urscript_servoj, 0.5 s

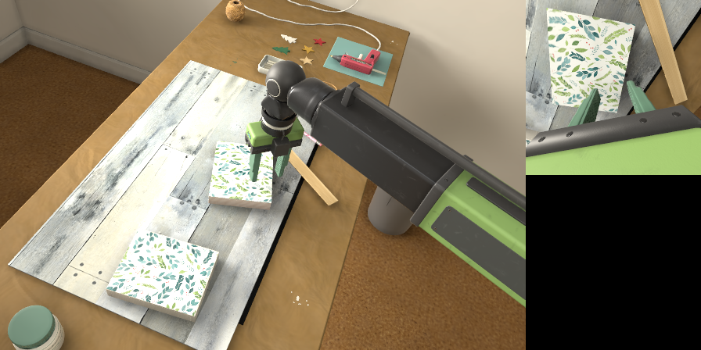R joints -21 199 0 -90 25, 719 259 68, -1 0 -100, -7 -100 0, 52. Torso joints 564. Camera 187 612 801, 55 -35 -76, -41 -90 13
servoj([-0.3677, 0.199, 0.0061, -1.5760, 0.4391])
rq_move(134)
set_torso([0.564])

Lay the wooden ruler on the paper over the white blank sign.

servoj([-0.2021, 0.219, 0.0018, -1.5728, 0.0305])
